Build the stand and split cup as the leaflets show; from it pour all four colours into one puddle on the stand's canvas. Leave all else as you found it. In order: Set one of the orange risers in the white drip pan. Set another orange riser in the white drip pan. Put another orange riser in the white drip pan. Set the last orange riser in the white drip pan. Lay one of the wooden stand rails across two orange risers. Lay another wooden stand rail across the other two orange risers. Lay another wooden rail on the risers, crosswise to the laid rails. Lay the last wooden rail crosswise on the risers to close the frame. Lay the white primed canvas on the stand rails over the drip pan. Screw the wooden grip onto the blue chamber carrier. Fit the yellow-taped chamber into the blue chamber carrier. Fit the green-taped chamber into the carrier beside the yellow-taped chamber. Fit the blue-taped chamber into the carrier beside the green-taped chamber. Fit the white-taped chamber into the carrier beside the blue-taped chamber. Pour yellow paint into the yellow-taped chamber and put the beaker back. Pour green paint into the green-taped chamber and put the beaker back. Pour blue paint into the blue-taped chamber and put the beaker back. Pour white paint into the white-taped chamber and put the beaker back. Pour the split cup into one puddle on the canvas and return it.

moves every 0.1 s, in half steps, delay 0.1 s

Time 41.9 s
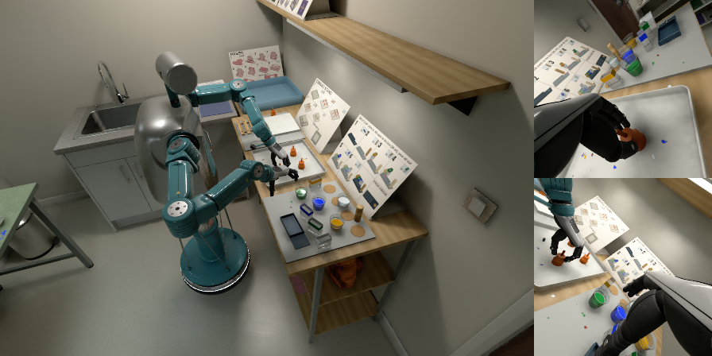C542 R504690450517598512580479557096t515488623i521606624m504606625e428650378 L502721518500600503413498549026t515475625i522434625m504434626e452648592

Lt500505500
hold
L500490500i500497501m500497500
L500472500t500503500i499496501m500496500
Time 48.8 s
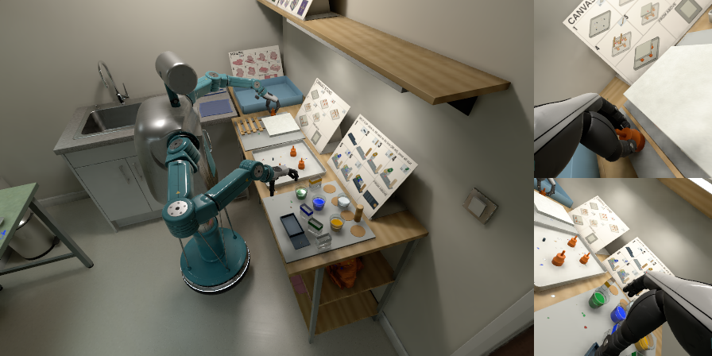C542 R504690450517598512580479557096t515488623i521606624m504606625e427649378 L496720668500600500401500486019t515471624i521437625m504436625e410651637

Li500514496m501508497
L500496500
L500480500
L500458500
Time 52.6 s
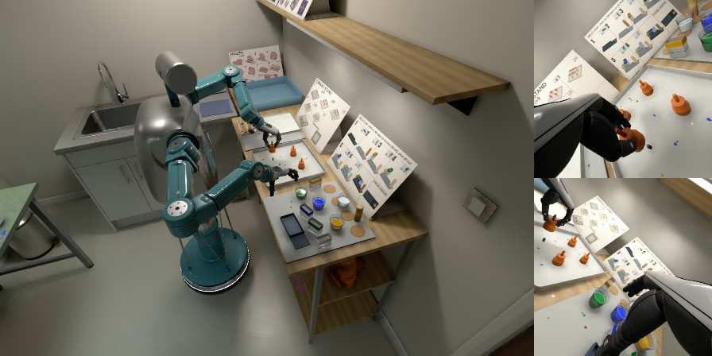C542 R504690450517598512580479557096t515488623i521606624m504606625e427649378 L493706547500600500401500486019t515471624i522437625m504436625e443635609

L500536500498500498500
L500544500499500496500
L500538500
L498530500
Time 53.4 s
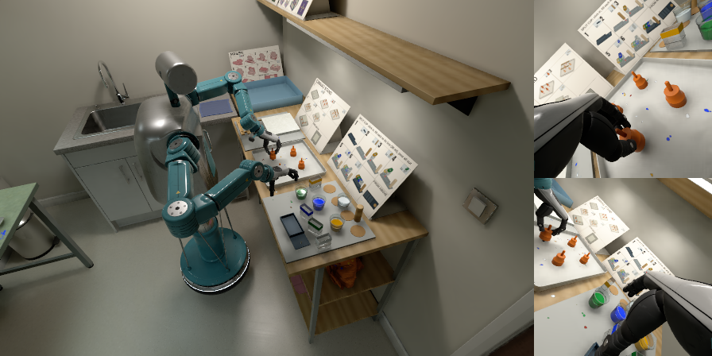C542 R504690450517598512580479557096t515488623i521606624m504606625e427649378 L493719547502600500401502486019t515471624i522437625m504436625e445644608

L500518500500500498500e503506496
L500512500
hold
hold
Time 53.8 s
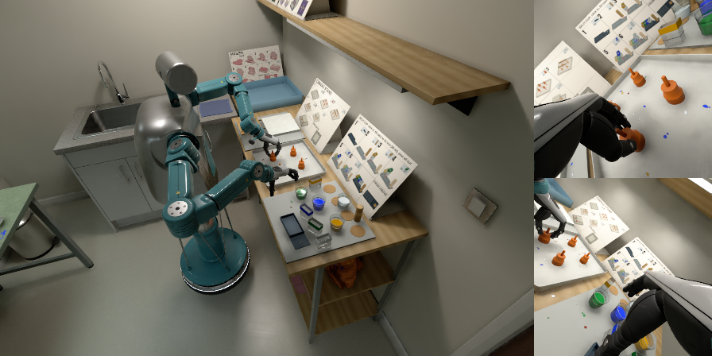C542 R504690450517598512580479557096t515488623i521606624m504606625e428649378 L493721547503600500401502486019t515471624i522437625m504436625e445645607

hold
L500502500t501490498i499507498m500504499
Lt499500500i500501500m500501500
L500502500t500501500i500499500m500499500
Lt500501500i500498500m500498500
Lt500501500i500498500m500497500
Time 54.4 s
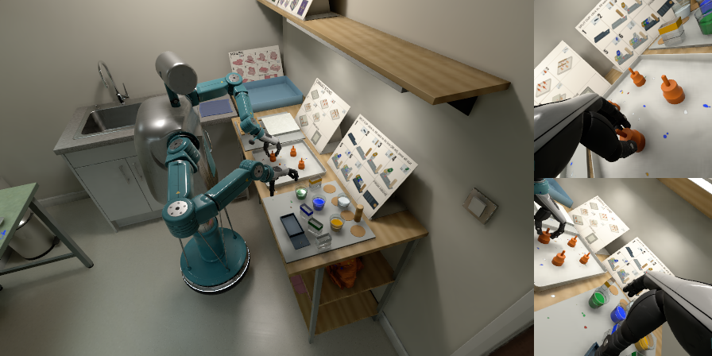C542 R504690450517598512580479557096t515488623i521606624m504606625e427649378 L493721547503600500401502486023t515473624i522436626m504435626e445645607

Lt500502500i500497500m500497500
Lt500507500i500491500m500493500
Lt500506500i500493500
hold
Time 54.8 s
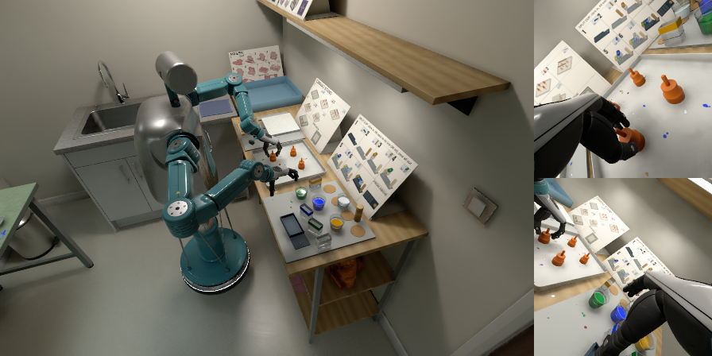C542 R504690450517598512580479557096t515488623i521606624m504606625e427649378 L493721547502600500401502486035t515478624i522428626m504428626e445645607

hold
L500484500
L500464500
L500444500
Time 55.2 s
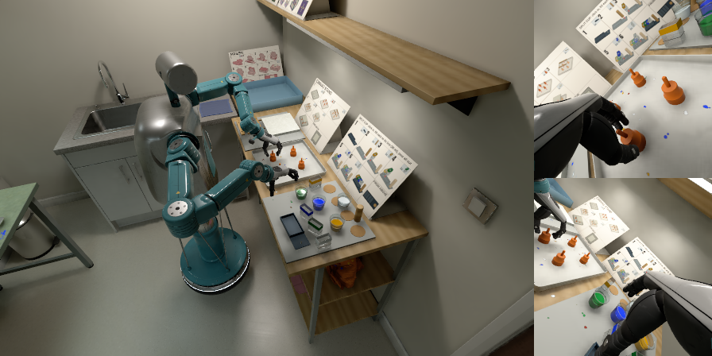C542 R504690450517598512580479557096t515488623i521606624m504606625e428649378 L493718547503600500401503485038t515480624i522427626m504427626e445643608

L500436500e493456507
L500452500
L500478500
hold
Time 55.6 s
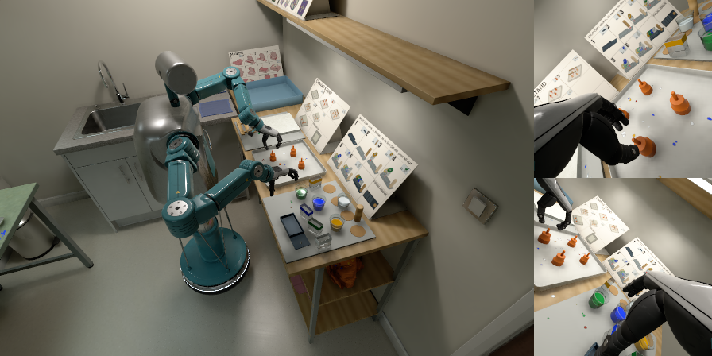C542 R504690450517598512580479557096t515488623i521606624m504606625e427649378 L493709547503600500401503486038t515480624i522427626m504427626e444637609

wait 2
Li499499500
Lt501505501i499493501m500506497
Lt500515502i497482502m501522483
Lt500526500i495474499m501527466
Lt500527498i495475497m501520459
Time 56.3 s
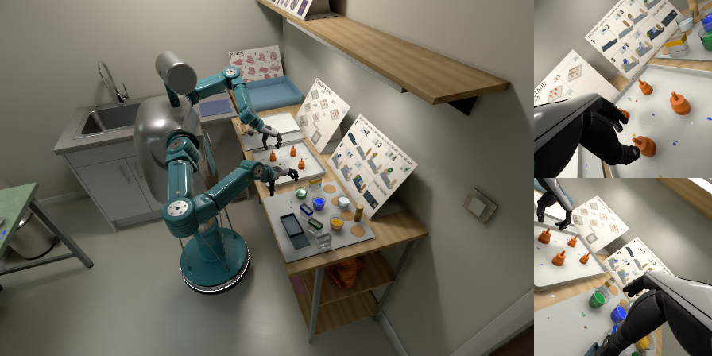C542 R504690450517598512580479557096t515488623i521606624m504606625e428649378 L493709547503600500401502486046t515489626i520414628m505442615e444637609

Lm501509467
hold
Lm501501492
hold
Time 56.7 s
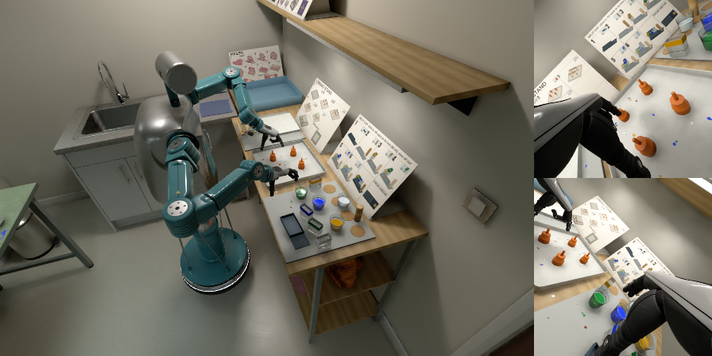C542 R504690450517598512580479557096t515488623i521606624m504606625e427649378 L493709547503600500401502486071t515511623i516395624m506456576e444637609

Lm500500499
L498500512t500491501i500512502
L494500529t500485501i500517502
L486502556500498502500t500485501i500516501
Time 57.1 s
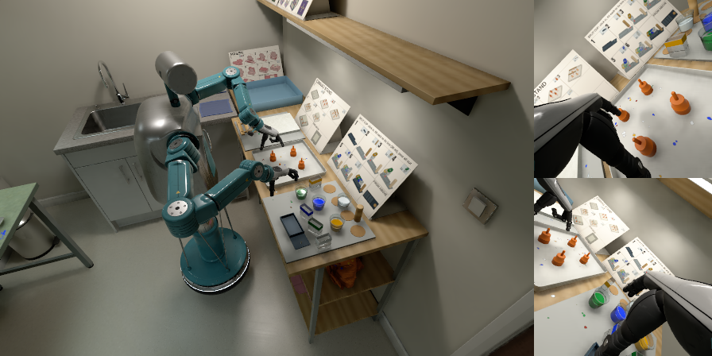C542 R504690450517598512580479557096t515488623i521606624m504606625e427649378 L493709548502600500401502486063t515507624i516401625m506456574e442637611

L480504580500496502500t500488500i500512500e451494559
L476504595t500488500i500512500e437494567
L475504603500496500500t500487500i500512500e426496571
L474504607500496500500t500488500i500512500e419502567
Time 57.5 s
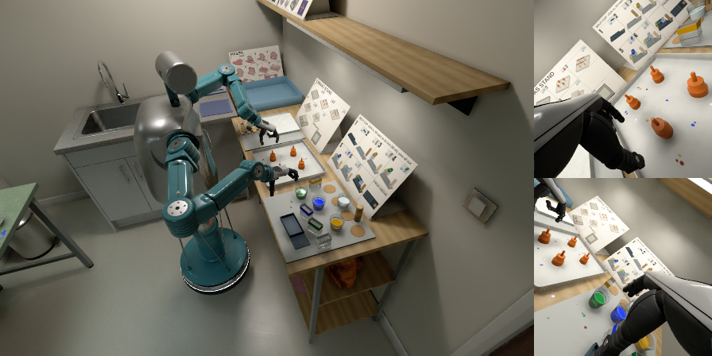C542 R504690450517598512580479557096t515488623i521606624m504606625e427649378 L489709565502600500401502484038t515490625i516419625m506456574e430636625

L473504609500494502500t500490500i500511500e414502562
L473504611t500491500i500505500e407504556
L471504610502496502500t500493500i500505500e406508548
L471504610502494500500t500497499i500506499m500500499e408508538
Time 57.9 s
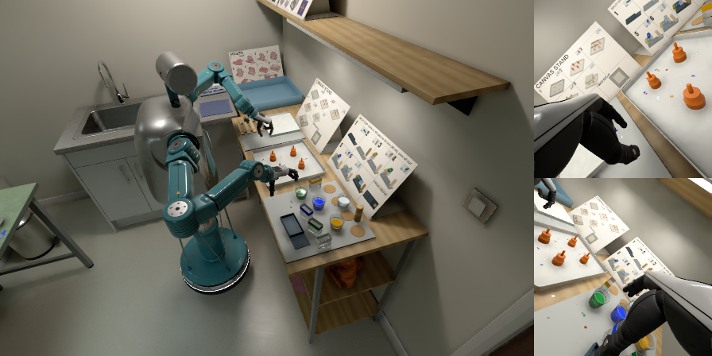C542 R504690450517598512580479557096t515488623i521606624m504606625e427649378 L483710588501600499402501480020t515478625i516430626m506456574e411637637

L473506609t500499500i499502500m501500500e412508531
L473506609500496502500t500497499i500503499m501500500e416516523
L473506609500494502500t501489498i501509498m500500498e414526519
L473502609t500499500i500501500m499500500e422522512
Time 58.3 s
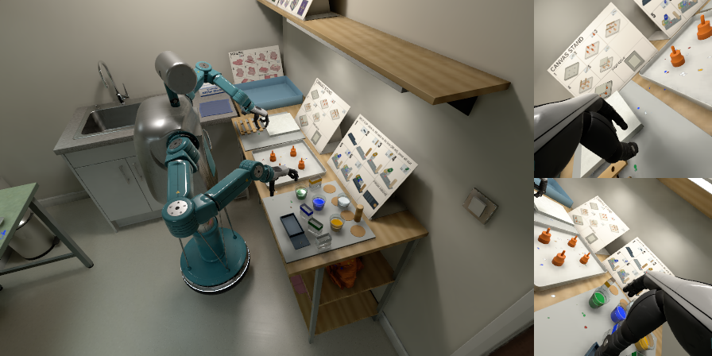C542 R504690450517598512580479557096t515488623i521606624m504606625e427650378 L478712610500600499403500477014t515474624i515434625m507456574e392641642

L473504609502496500500t500494499i500505499m499500499
L475504601502496500500t499505501i499494501m500500501
L478504589502496502500m500500501
L484502570
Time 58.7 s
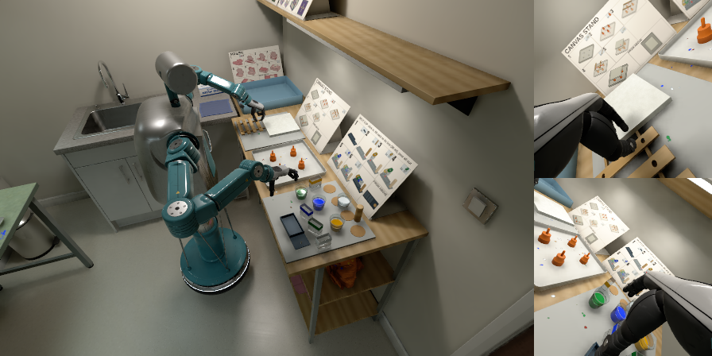C542 R504690450517598512580479557096t515488623i521606624m504606625e427650378 L472712632500600500403500474010t515471624i516436625m506456573e380643643

L488502547500498500500
L495502525
L498500512
hold
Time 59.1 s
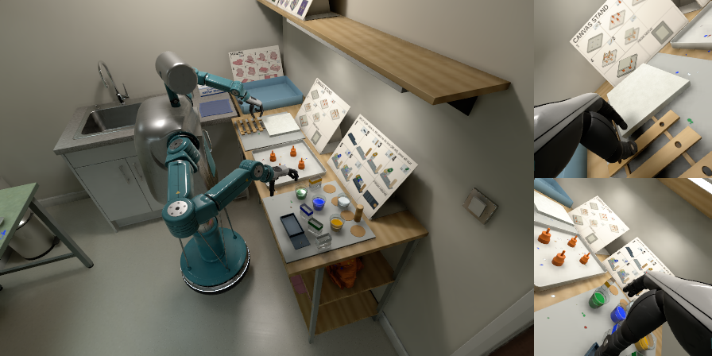C542 R504690450517598512580479557096t515488623i521606624m504606625e427649378 L470713641500600500404500473014t515474624i515433625m506456574e377644643

hold
L500500498
hold
hold
hold
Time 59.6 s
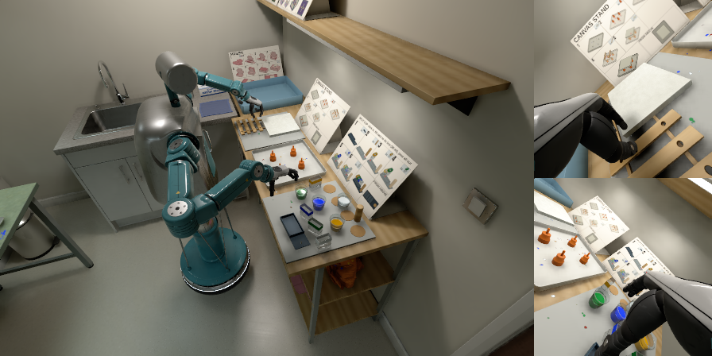C542 R504690450517598512580479557096t515488623i521606624m504606625e428649378 L470713641500600500404500473015t515474624i515433625m506456574e377644643

L500520498
L500538498
L500546498
L502542500
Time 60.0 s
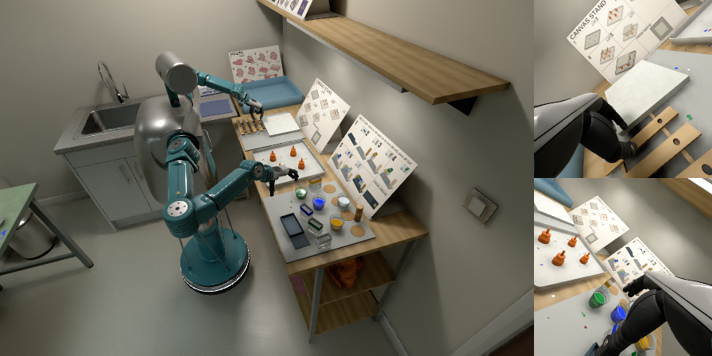C542 R504690450517598512580479557096t515488623i521606624m504606625e428649378 L470719641500600500404500473015t515474624i515433625m506456574e379645643

L506528501
L512510502
L516502503
L515500505
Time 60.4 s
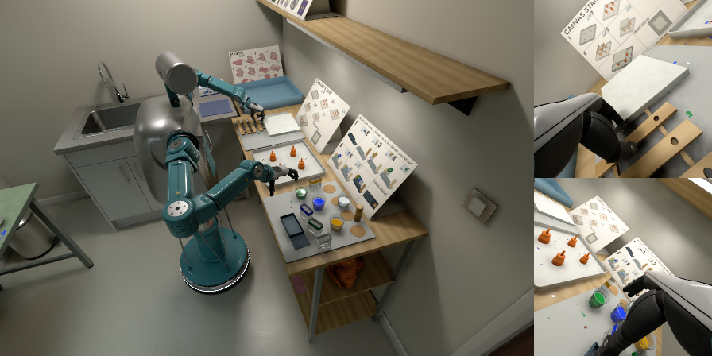C542 R504690450517598512580479557096t515488623i521606624m504606625e428649378 L472722641500600500404500473014t515474624i515433625m506456574e383645643

L506500501
L494502499
L486504497
L486508497
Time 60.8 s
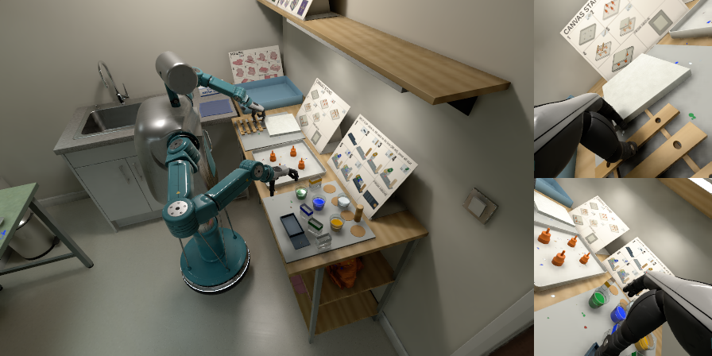C542 R504690450517598512580479557096t515488623i521606624m504606625e428649378 L472723641500600500404500473015t515474624i515433625m506456574e382646643

L495514497
L500518500
L500514500
L500506500
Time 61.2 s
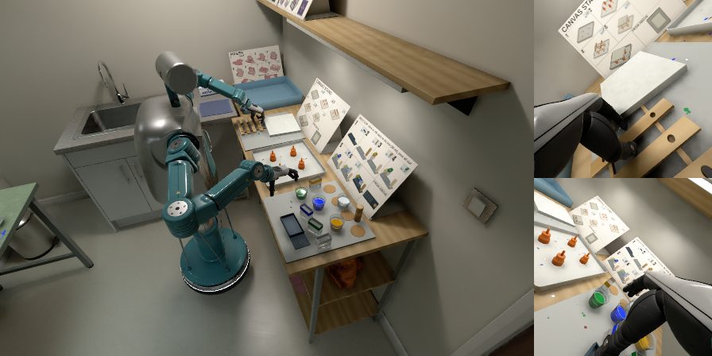C542 R504690450517598512580479557096t515488623i521606624m504606625e427649378 L471726641500600500404500473015t515474624i515433625m506456574e383646643

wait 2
Lt501497500i500501500
Lt500495500i500504500
hold
Lt500496500i500504500
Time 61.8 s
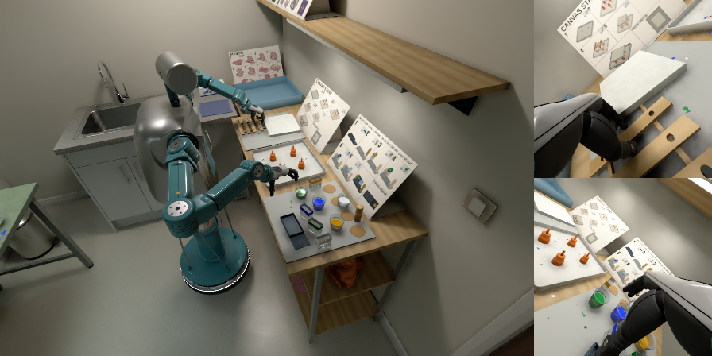C542 R504690450517598512580479557096t515488623i521606624m504606625e427649378 L471726641500600500404500473011t515471624i515435625m506456574e383646643

Lt500501500i500499500
Lt501495499i501505499m500500499
Lt501489497i501511497m500500497
Lt502485495i502515495
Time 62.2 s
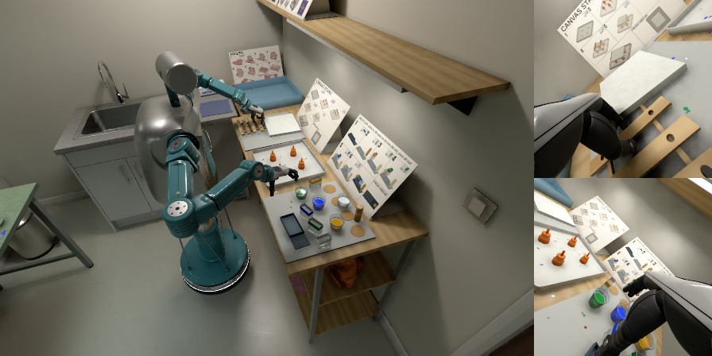C542 R504690450517598512580479557096t515488623i521606624m504606625e427649378 L471726641500600500404500473008t515470624i516437625m506456573e383646643

Lm500500497
Lt501485496i502514496m500500497
Lm500500497
Lm500500497
